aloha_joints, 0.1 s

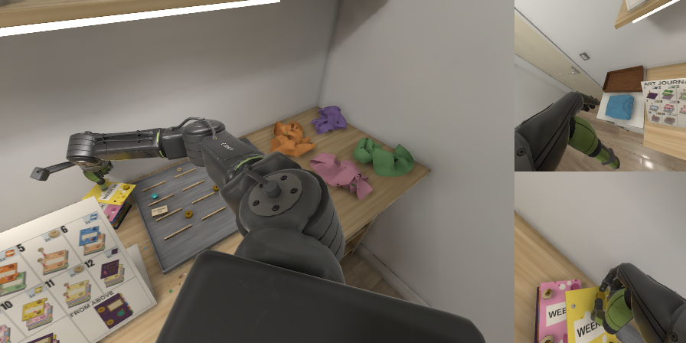R joints 65 47 -69 65 44 -61 57, 638 -415 85, 0 1 -100, 85 -52 -1, 6, tips 18 32 107, 18 60 108, 7 45 64, -10 43 57, -22 42 52. L joints 126 43 -81 87 89 -98 44, 497 221 524, 0 0 -100, -100 0 0, 96, tips 15 12 123, 21 -106 124, 4 -106 125, -13 -107 122, -28 -104 102. Torso joints 448. Base. Head -75 45. Camera 45 -80 620, 18 -69 -70, -97 -26 0
[2.205, 0.757, -1.422, 1.520, 1.555, -1.711, 0.761, 1.00, 0.015, 0.012, 0.123, 0.021, -0.106, 0.124, 0.004, -0.106, 0.125, -0.013, -0.107, 0.122, -0.028, -0.104, 0.102, 1.134, 0.812, -1.205, 1.132, 0.770, -1.066, 0.987, 0.06, 0.018, 0.032, 0.107, 0.018, 0.060, 0.108, 0.007, 0.045, 0.064, -0.010, 0.043, 0.057, -0.022, 0.042, 0.052, 0.448, 0.000, 0.000, 0.000, -1.309, 0.779]

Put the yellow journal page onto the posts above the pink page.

[2.204, 0.757, -1.422, 1.519, 1.554, -1.710, 0.761, 1.00, 0.015, 0.012, 0.123, 0.021, -0.106, 0.124, 0.004, -0.106, 0.125, -0.013, -0.107, 0.122, -0.028, -0.104, 0.102, 1.159, 0.748, -1.229, 1.076, 0.733, -1.099, 0.974, 0.00, 0.018, 0.037, 0.104, 0.019, 0.055, 0.105, 0.007, 0.045, 0.064, -0.010, 0.042, 0.057, -0.022, 0.042, 0.051, 0.448, 0.000, 0.000, 0.000, -1.309, 0.779]
